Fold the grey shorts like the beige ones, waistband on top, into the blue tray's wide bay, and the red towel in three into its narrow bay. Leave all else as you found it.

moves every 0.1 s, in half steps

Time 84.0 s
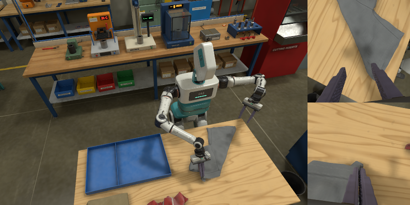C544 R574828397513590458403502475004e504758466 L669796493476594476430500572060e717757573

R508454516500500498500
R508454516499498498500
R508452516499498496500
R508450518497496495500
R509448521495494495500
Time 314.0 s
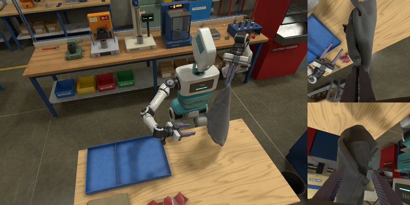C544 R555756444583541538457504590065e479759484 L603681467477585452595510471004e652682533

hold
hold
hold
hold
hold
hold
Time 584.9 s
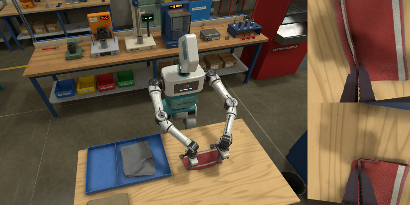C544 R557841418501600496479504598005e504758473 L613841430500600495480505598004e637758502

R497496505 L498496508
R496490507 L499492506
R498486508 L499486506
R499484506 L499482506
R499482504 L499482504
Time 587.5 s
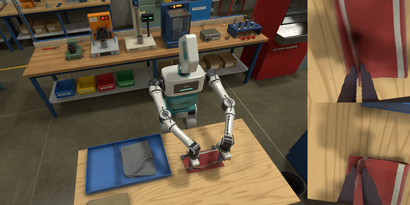C544 R557837415500600499479501598017e511756474 L613837427500600499479501598017e631757500

R502500490496500499511 L502500490496500499516
R501498494 L501498494
R501498496498500500509 L503498497496500499508
R500498498496500499500 L501498496
R498496500496500499507 L500496498496500499508
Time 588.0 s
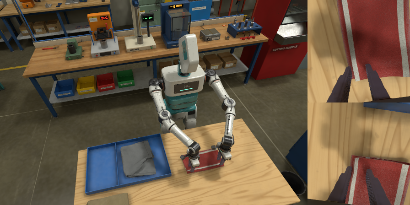C544 R557836414501600496479504598042e510756473 L614836425500600496479504598042e632756500

R500486502 L500486502
R499476506498500500507 L500478508498500500507
R499466514 L497468514498500500500
R493464521498500500505 L495462522498500500505
R493472533 L493470533498500500500e546478516
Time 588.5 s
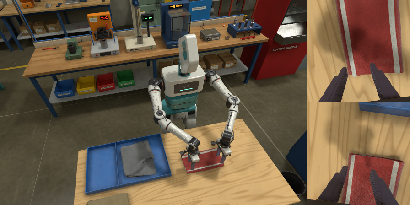C544 R557829417501600493479507598054e502752471 L613829429501600493479507598054e640753502

R490484547498500500505 L490484547498500500504
R487492561498500500500 L487492561
R485496570 L485496570500500500500
R486500567500500498500 L486502567
R488506557 L488508557
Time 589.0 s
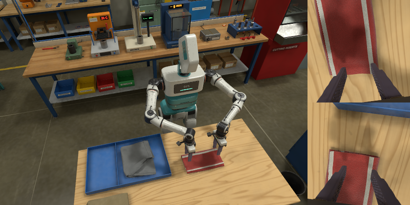C544 R553827434502600491480509597059e485750471 L609827446502600491479509597058e654751509

R490518545 L490516545
R494524536 L493522535500500500503
R498516520 L496516520
hold
hold
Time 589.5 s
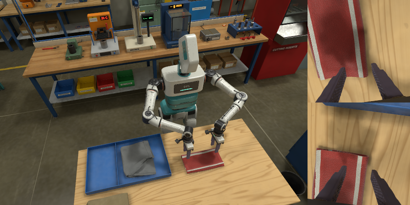C544 R552831440502600492480508598059e481752472 L608831452502600491479509597061e658753512

hold
hold
R500510498500498500503 L498510498
R501518496 L499518496
R501522494498500502500 L501522496e495504497
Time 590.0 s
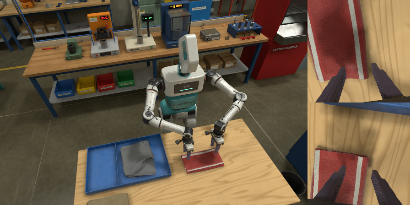C544 R552833439502600492479508597062e481753472 L608833451502600491479509597061e657754512

R501520494 L501522494500500500503e495502497
R503520497 L501520494
R501520496 L499520496
R501512496 L500512498
R500504498
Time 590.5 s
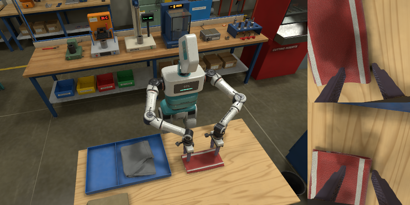C544 R552838438501600491479509597062e483755472 L608838450502600492479509597064e656756511

hold
L500500500
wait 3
R500502500 L500502500
R500504500 L500504500
R500508500 L500508500500502500500
R500508500 L500508500
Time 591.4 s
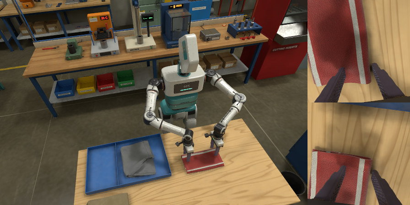C544 R552839438501600491479509597062e483756472 L608839450502600492479509597064e656756511

R500508500 L500508500
R500508500 L500506500
R500508500 L500508500
R500508500 L500508500
R500508500 L500508500
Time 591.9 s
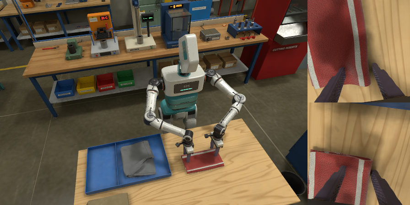C544 R552841438502600491479509597062e483757472 L608841450502600491480509598064e655757511

R500508502 L500508500
R500508500500500498500 L500508500
R500510500 L500510500
L500510500
hold
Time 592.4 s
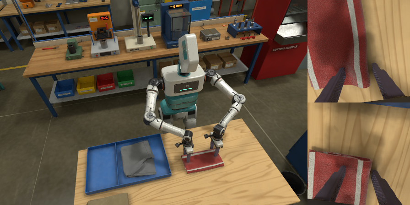C544 R552842438502599490479510597062e483757472 L608842450502600491480509597064e655758511

R500502500 L500502500
hold
hold
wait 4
R500506500
R500508500 L500506500
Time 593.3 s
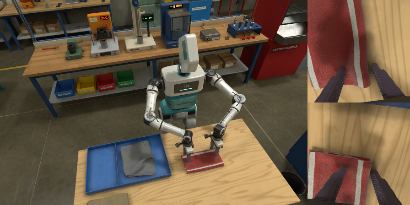C544 R552842438502600490479510597062e483757472 L608841450502600491480509597064e655758511

L500508500
R500508500502500500495 L500508500502500500495
R500508498 L500506498
R501508496502498500491 L501506494502500500490
R501508494 L504506493500500500500
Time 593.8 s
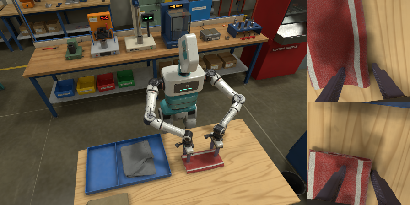C544 R552842437503599490479510597053e483757472 L608842449502600491480510597058e655758511

R502508492500500500488 L503506495500500500485
R501508496500500500493 L502508498
R499508496500500500492 L500508498500500500493
R499508496 L503508497
R499508496500500502497 L503508497500500500496
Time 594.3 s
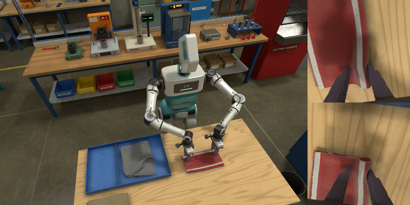C544 R553842436503599488479512597038e484757472 L609842448502599489480512597039e655758511

R499508494 L503508495498500500500
R499508496498500500494 L503508495498500500494
R499508494 L503508495498500500500
R499508496498500500496 L503508497498500500496
R499508494496500499500 L503508495498500500500
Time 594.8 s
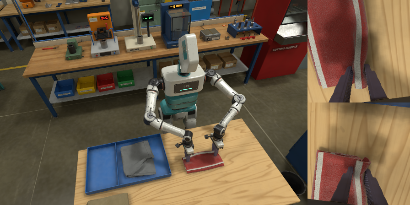C544 R553842435504599485479515597028e483757472 L609842446502599485480515597029e655758511

R499508494496500499494 L503510495496500499494
R500508492496500501500 L503508495494500499500
R499510494496500501495 L503508497496500499495
R500508492496500499500 L504508493496500499500
R499508494498500500494 L503508495497500497494
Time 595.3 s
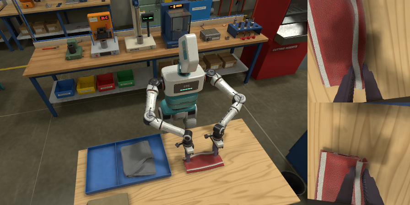C544 R554841433505598481479520596015e483757472 L609841445503598480480520596015e656758512

R499506494 L503508495
R497506493500500502494 L503506495500498500494
R498508491 L504506493
R499508494500500500494 L505508495502500500494
hold
